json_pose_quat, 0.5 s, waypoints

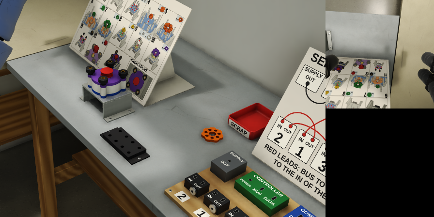R 620 279 305, 0 0 -100, 11 99 0, 135, tips 0 -80 177, 15 78 178, -15 78 178. Camera -158 -977 832, 60 57 -56, 71 -70 5
{"arm": {"position": [0.620, 0.279, 0.305], "rotation": [0.000, -0.055, -0.998, 0.001], "gripper": 0.135, "thumb": [0.000, -0.080, 0.177], "index": [0.015, 0.078, 0.178], "middle": [-0.015, 0.078, 0.178]}}

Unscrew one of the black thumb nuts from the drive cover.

{"arm": {"position": [0.622, 0.156, 0.291], "rotation": [0.000, -0.186, -0.983, 0.000], "gripper": 0.102, "thumb": [0.000, -0.067, 0.177], "index": [0.015, 0.056, 0.178], "middle": [-0.015, 0.056, 0.178]}}
